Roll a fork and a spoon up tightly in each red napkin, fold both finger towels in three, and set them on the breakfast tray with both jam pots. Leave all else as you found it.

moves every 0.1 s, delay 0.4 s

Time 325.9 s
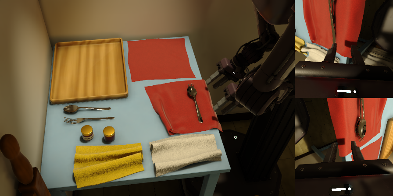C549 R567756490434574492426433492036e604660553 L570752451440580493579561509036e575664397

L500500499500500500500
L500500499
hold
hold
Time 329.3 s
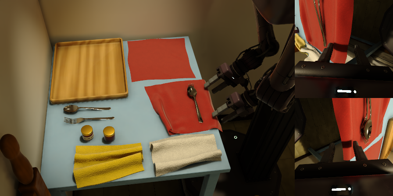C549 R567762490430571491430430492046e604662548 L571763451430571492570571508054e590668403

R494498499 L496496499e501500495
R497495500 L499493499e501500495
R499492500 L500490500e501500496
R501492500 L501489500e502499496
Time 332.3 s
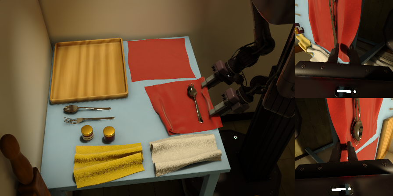C549 R561757489430571492430429492016e602661551 L565756450430571492570571508024e592668396

L501500499500500500496
hold
L500499500500500500497
L500499500
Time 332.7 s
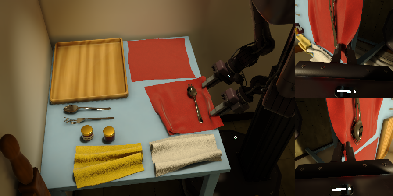C549 R561757489430571492430429492009e602661551 L565756450430571492570570508012e592668396

hold
R500499500
hold
hold
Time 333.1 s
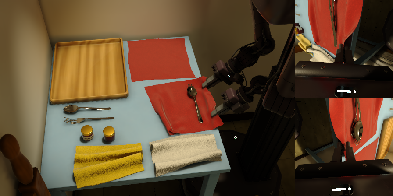C549 R561757489430571492430429492009e602661551 L565756450430571492571570508002e592668396

hold
R501497500500500497500 L501497500500500497500
R501493500501500493500 L501494500501500494500e497497486
R499490500502500489500 L500491500501500490500e498495478
R498488500502500486500 L500489499502500487500
R498488500501500484500 L498489499502500486500
R498489499501500484500 L496489500502500485500
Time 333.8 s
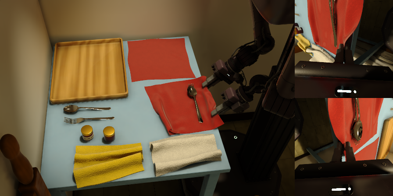C549 R561756489432573492427432492009e602661552 L565755450432573492573568508002e592668395

R495490499502500484500 L496490500502500485500
R493491498502500484500 L495491500502500485500
R490492498502500484500 L493492500502500485500
R489493498502500484500 L491493499502500485500
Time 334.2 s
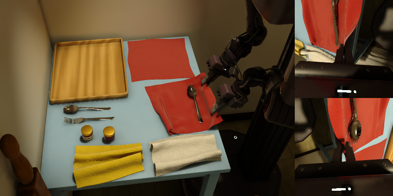C549 R560752489447584494416446490009e598657560 L564752450445584494583555509002e590665385

R488495498502500484500 L489494499502500485500
R488496498501499484500 L488495499502500485500
R489498499501499484500 L488497498502500485500
R490501500502500484500 L489499497502500485500
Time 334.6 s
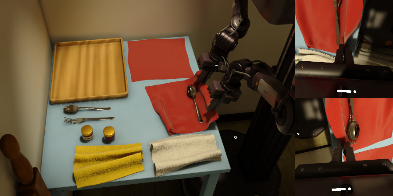C549 R556748489472596497405471489009e595654565 L561747450469595496594532511002e594661374

R490503500503500484497 L489502496502500485500
R489504500502500484500 L488504496502500486500
R489504499502500484500 L488505497501500486500
R490504498502500484500 L488505498501500485500
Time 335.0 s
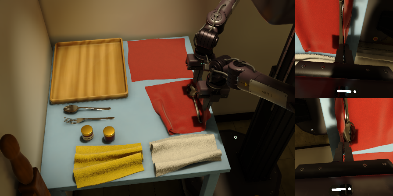C549 R550747488495600499401495488003e605658556 L556746450491600499599509512002e611663380

R491505499502500484500 L489506499501500485500
R493506499502500484500 L491507499501500485500
R494507499502500484504 L493509499502500486500
R495508499502500485500 L494511499502500487500
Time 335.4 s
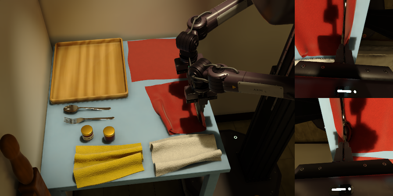C549 R546749488520598502403520489002e609666531 L551748449514599502598486511002e618667401

R496507499502500488500 L495511499501500489500
R498505499501500492500 L497508500500500492500
R500502500501500496500 L500503500500500496500
L501500500
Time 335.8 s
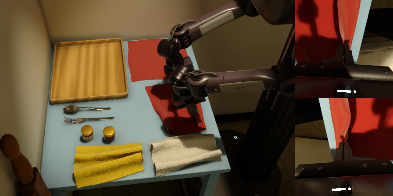C549 R542752487543590505411544490002e597669515 L547752448536593505593464510002e608669417

hold
hold
hold
hold
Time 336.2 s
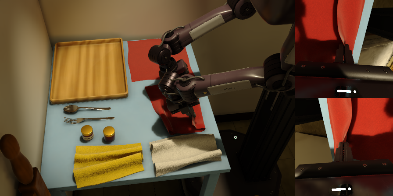C549 R541754487553585506416553490002e588669510 L545755448545589505588454510002e598668421

hold
hold
hold
R501500500500500500514 L501500500500500500514
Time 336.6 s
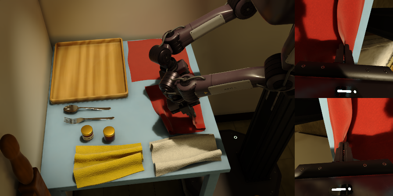C549 R542754487553585506416553490002e588669511 L545755448545589505589455510002e598668421

hold
hold
hold
L501499500
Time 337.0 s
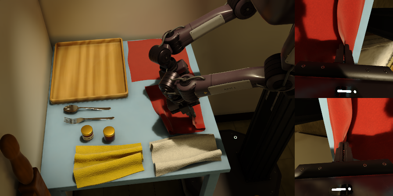C549 R541754487553585506416553490002e588669511 L545755448545589505589455510002e598668421

R501499500
hold
hold
hold
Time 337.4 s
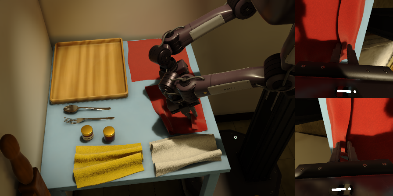C549 R541754487553585506416553490016e587669511 L545755448545589505589455510016e598668421

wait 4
R498500499 L499500499e491500499
R495501499 L496501499
R492501499 L492501499
R490501499 L491501499
L495500499
R499500500
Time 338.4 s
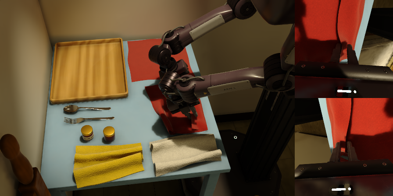C549 R541754487553585506416553490016e587669511 L545755448545589505589455510016e597669421

R501499500 L501499500e493499499
R495498499500500502500 L497499500e488498498
R487498499499500503510 L490498499500500501510
R480495499499500507500 L484495500500500505500
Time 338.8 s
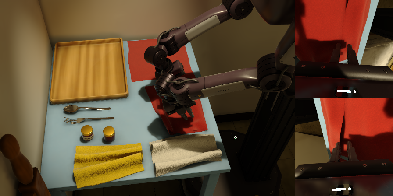C549 R537755487553585506416553490016e583669510 L541755448545589505589455510016e593668420

R477491499499500513518 L480490502499500511519
R477490499498500516500 L481489504498500514500
R477492500498500516515 L483490505498500514513
R475494500498500515500 L482492506499500513500
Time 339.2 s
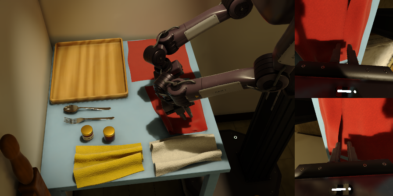C549 R534754486551586506415551490016e581668510 L540755447544589505589455510016e590668420

R473496499498500514508 L480494507499500512507
R472497500498500514500 L480496508499500512500
R474497500498500514504 L481497509499500512504
R479497500499500512500 L486498508499500509500
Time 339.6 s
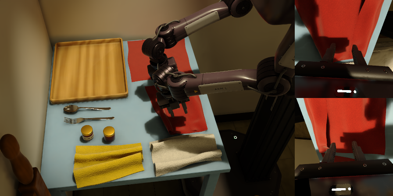C549 R524751486532595504406532489042e584669515 L531751449527596503596473511043e592669416

R485498501499500508500 L490498506499500507500
R491499500499500505500 L495499504500500505500
hold
hold
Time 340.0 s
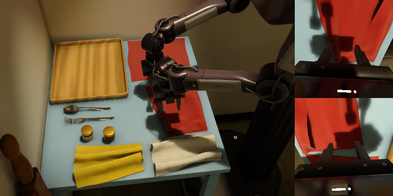C549 R511749486511599501401511489054e583669522 L522749453510600501599490511054e590669410

R501499500
L501499500
hold
hold
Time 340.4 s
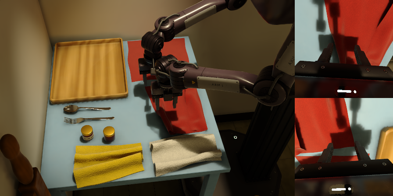C549 R507749486503600500401503488054e581669525 L519749455502600500599498511054e589668408

L502499500
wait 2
R500506500 L499505500
R499512500 L498512500
R499516500 L497516501
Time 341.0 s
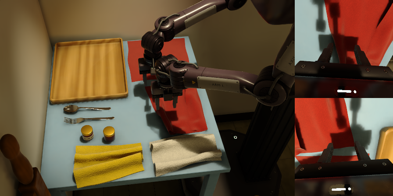C549 R507749486503600500401503488054e582669525 L519749455502600501599498511054e589668408

R499517500 L497517501
R500515500 L498514500
R500511500 L501511499
R502508500 L502509499
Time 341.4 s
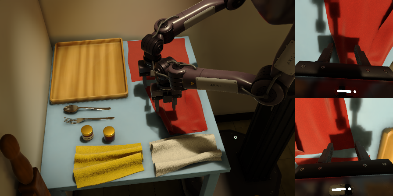C549 R507752486503600500401503488054e580669525 L518752455502600500599498511054e587668408

R501506499 L501506500
L501503500
R502503500
hold
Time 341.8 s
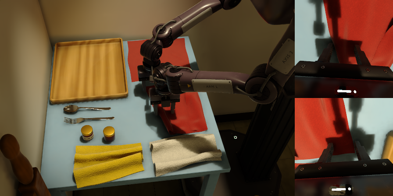C549 R506759486503600500401503488054e577668526 L517759455503600500599497511054e584667408

hold
R502503500500500499494 L501502499500500499494
hold
hold
hold
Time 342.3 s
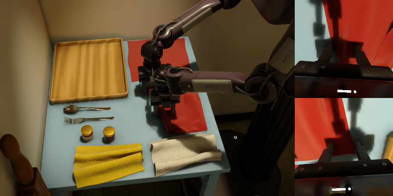C549 R506760486502600500401502488054e576668526 L517760455502600501599498511054e583667409

L502501499499500500494
R502503500500500499494
L502501499500500499494
R504503501500500499494
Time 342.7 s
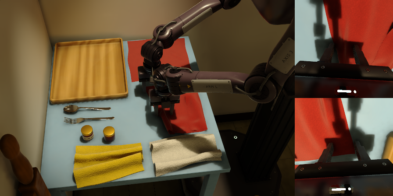C549 R506760486502600500401502489054e576668526 L517760455502600501599498511048e582667409

L503501500500500499494
R504503501500500499494
L503501499500500500494
R503503501500500499494 L502501499
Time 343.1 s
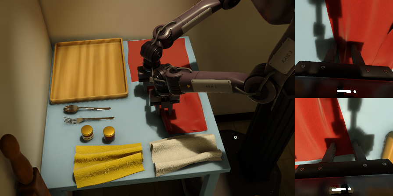C549 R505760486502600500401502489037e576668526 L517760455502600501599498511036e582667409

L502501499500500499494
R504503500500500499494
L502501499499500500494
R503503501500500499494
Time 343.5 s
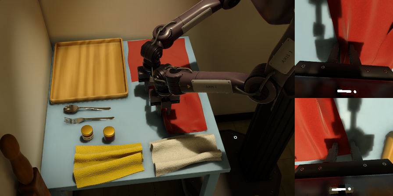C549 R505760486501600500401501488025e576668526 L517760455502600501599498512024e583667409

L502501499500500499496
R504503500500500499495 L502501499500500499500
L502501499500500500497
R503503500500500499497
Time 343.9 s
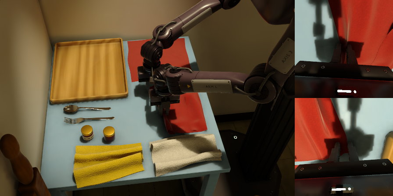C549 R505760486501600500401501488019e576668526 L517760455502600500599498512013e583667409

L502501499500500500497
R503503501500500499497
hold
L501501499499500499504
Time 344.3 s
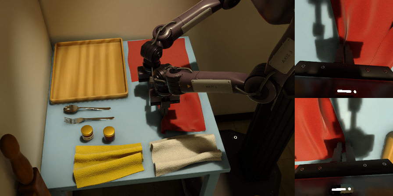C549 R506760486502600500401502488003e576668526 L517760455502600501599498512002e583667409

hold
L502501499500500500500
hold
hold
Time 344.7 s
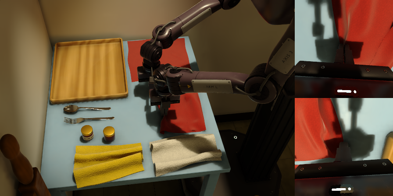C549 R505760486502600500401502488000e576668525 L517760455502600501599498511002e583667409

hold
hold
R503499501
R503495501500500500500
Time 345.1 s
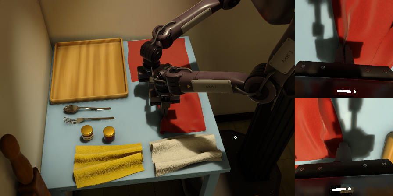C549 R505760486502600500401502488000e576668525 L517760455502600501599498511002e583667409

R501491500
R501489500500500501513
R503490499
R505492499500500501538
R506494499
R507495499500500501540
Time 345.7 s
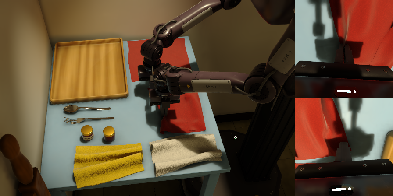C549 R506758486502600500401502488000e577669526 L517760455502600500599498511002e583667409

R507497499500500501538
R505499499
hold
hold
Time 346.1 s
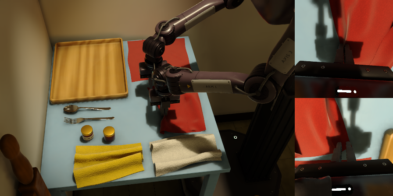C549 R507755486501600500401501488011e580669527 L517760455502600501599498511002e583667409

hold
R505502500
R509504501
R508506501
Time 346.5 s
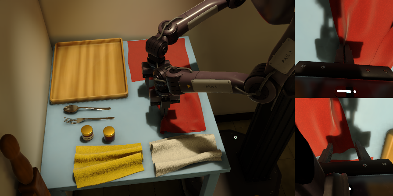C549 R509754486500600500401500488056e582669528 L517760455502600501599498511002e583667409

R505507501
R503508500
R501507499
R500506499
R501506500
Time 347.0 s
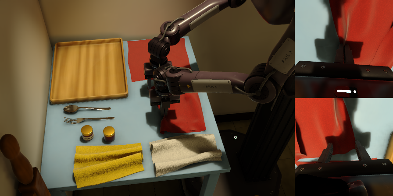C549 R511755486500600500401500488056e583669529 L517760455502600501599498511002e583667409

R501504500
R501502500
hold
R501503500
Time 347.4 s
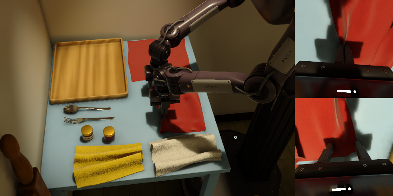C549 R512759486500600500401500488056e582669529 L517760455502600501599498511002e583667409

hold
hold
R502503500500500500494
hold
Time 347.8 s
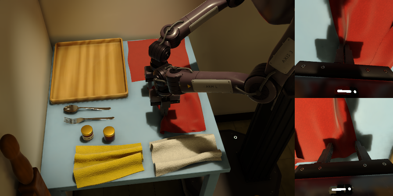C549 R512760486500600500401500488056e581669529 L517760455502600501599498511002e583667409

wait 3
R502503500500500500494
hold
R502503500500500500494
hold
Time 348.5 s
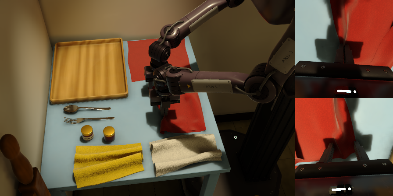C549 R512760486500600500401500488050e581669529 L517760455502600501599498511002e583667409

R502503500500500500494
hold
R502503500500500500494
hold
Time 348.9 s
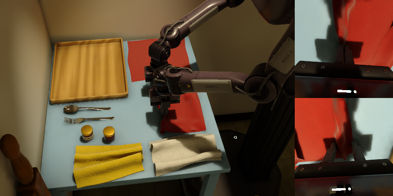C549 R512760486500600500401500488039e581669529 L517760455502600501599498511002e583667409

R502503500500500500494
hold
R502503501500500500494
hold
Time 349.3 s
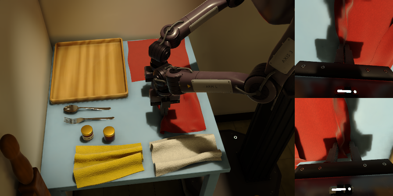C549 R512760486500600500401500488027e581669529 L517760455502600501599498511002e583667409

R502503501500500500494
hold
R502503501500500499497
hold
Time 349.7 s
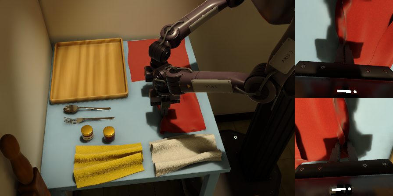C549 R512760486500600500401500489017e581669529 L517760455502600501599498511002e583667409

R502503500500500500497 L501501499
hold
hold
hold
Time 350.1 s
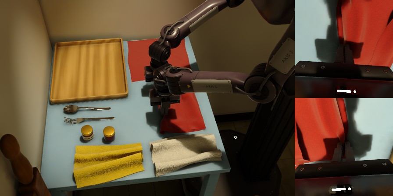C549 R512760486500600500401500489007e581669529 L517760455502600501599498511002e583667409

R502503501501500499497
hold
R502503501500500500500
R502503501500500500504
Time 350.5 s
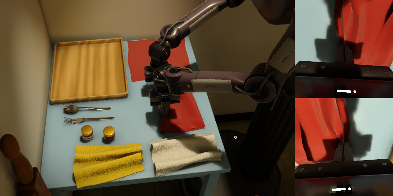C549 R512760486500600499401499489003e581669529 L517760455502600501599498511002e582667409

R503499501500500500500 L502498499
R504493501500500501500 L503491499499500502500
R505485501500500502500 L506483500499500504500
R508478501500500503500 L510477500500500505500
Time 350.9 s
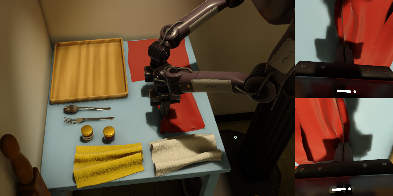C549 R512760486500600500401500489002e581669529 L517760455502600501599498511002e582667409

R511475502500500504500 L513474500500500505500
R512476502500500505500 L514474501499500505500
R515477502500500505500 L516476501499500505500
R518479502499500505500 L519478501499500505500
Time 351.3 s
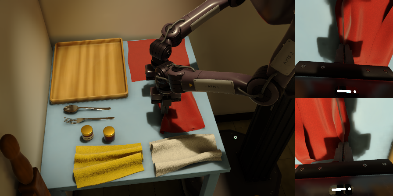C549 R513757486498600499401498489002e584669531 L518756455500600500599500511002e586668406

R520482503499500505500 L523482501499500506500
R522486504500500506500 L525486501499500507500
R524490503500500507500 L527491501499500507500
R526493503500500508500 L528494501499500507500
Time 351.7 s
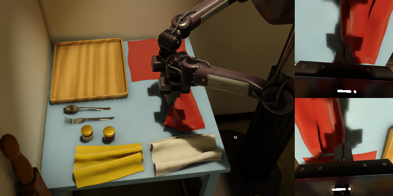C549 R518746487491600499401491489002e593667537 L524745456491600499599509511002e594669399

R526498503499500509500 L528497501499500508500
R525503503499500509500e483481535 L528502501499500508500
R523509504499500509500e481485524 L527509501499500509500
R522514504499500510500e482491514 L526514500498500510500
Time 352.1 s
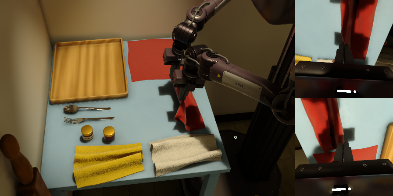C549 R528740488483598498402482489002e599662550 L535738457482598498598519511002e597666387

R520518505499500511500 L523518499498500510500
R519519506500500510500 L521520499498499509500
R517520505500500510500 L518522499498500509500
R514521504500501510500 L516523498498500509500
